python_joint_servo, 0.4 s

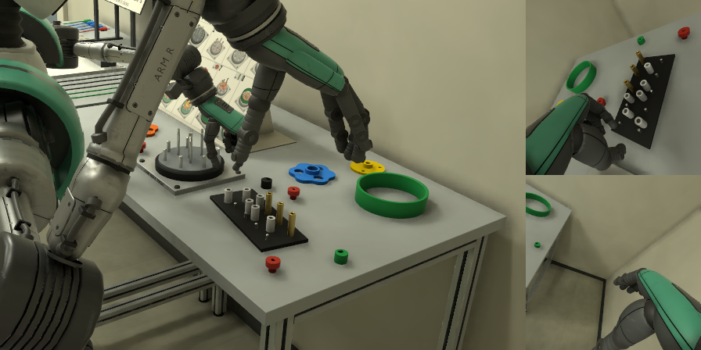R joints 20 81 45 116 91 -111 21, 342 -415 1214, 0 0 -100, 100 0 0, 96, tips 15 -12 123, 21 106 124, 4 106 125, -13 107 122, -28 104 102. L joints 60 72 -55 128 66 -61 23, 454 188 926, 0 1 -100, -85 53 1, 15, tips 15 -26 124, 15 -68 125, 6 -43 73, -10 -40 66, -21 -40 59. Torso joints 236. Base. Camera 88 -1000 1469, 32 85 -41, 94 -32 7
right.servo_j([0.348, 1.419, 0.783, 2.024, 1.596, -1.941, 0.369])
right.gripper.move(0.096)
right.move_thumb(0.015, -0.012, 0.123)
right.move_index(0.021, 0.106, 0.124)
right.move_middle(0.004, 0.106, 0.125)
right.move_ring(-0.013, 0.107, 0.122)
right.move_little(-0.028, 0.104, 0.102)
left.servo_j([1.039, 1.259, -0.961, 2.227, 1.159, -1.069, 0.395])
left.gripper.move(0.015)
left.move_thumb(0.015, -0.026, 0.124)
left.move_index(0.015, -0.068, 0.125)
left.move_middle(0.006, -0.043, 0.073)
left.move_ring(-0.010, -0.040, 0.066)
left.move_little(-0.021, -0.040, 0.059)
torso.move(0.236)
base.move(0.000, 0.000, 0.000)

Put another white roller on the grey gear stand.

right.servo_j([0.348, 1.418, 0.784, 2.025, 1.597, -1.943, 0.371])
left.servo_j([1.047, 1.153, -0.976, 2.180, 1.250, -1.056, 0.180])
left.move_middle(0.006, -0.044, 0.074)
left.move_little(-0.021, -0.039, 0.059)
